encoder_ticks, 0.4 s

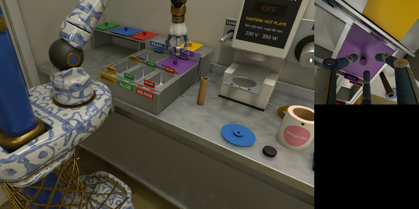R joints 13 34 -3 82 1 60 72, 585 -151 1035, 7 -4 -100, 4 -100 5, 48, tips 0 -32 146, 28 16 147, -28 16 146. Torso joints 576. Base. Camera -368 -646 1425, 70 44 -56, 56 -83 5
2199,2436,2012,2979,2055,2726,2862,48,0,-32,146,28,16,147,-28,16,146,576,0,0,2048

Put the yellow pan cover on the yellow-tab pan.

2182,2505,2032,2794,2049,2742,2814,49,0,-33,146,28,17,146,-28,17,146,576,0,0,2048
